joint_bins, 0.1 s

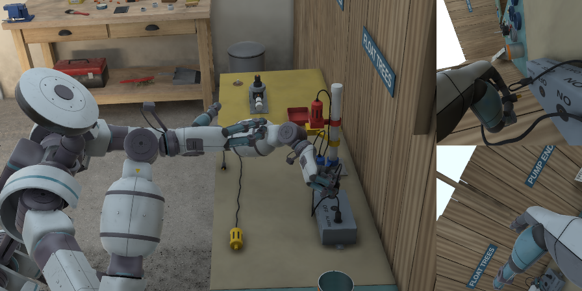R joints 103 62 -20 133 47 -74 139, 668 -255 582, 70 72 3, 72 -69 -6, 119, tips 21 -14 152, 30 130 154, 6 130 155. L joints 101 24 -50 72 101 -47 -114, 1003 -33 156, 81 -42 -41, 43 90 -7, 5, tips 25 -39 133, 27 -73 135, 9 -56 78. Torso joints 299. Base. Camera 597 -1403 1211, 1 85 -53, 100 -6 -7

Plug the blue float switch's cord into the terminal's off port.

128 128 128 128 128 128 128 255 128 128 128 128 128 128 128 128 128 126 127 130 125 130 125 118 0 128 128 128 128 128 128 128 128 129 128 128 128 128
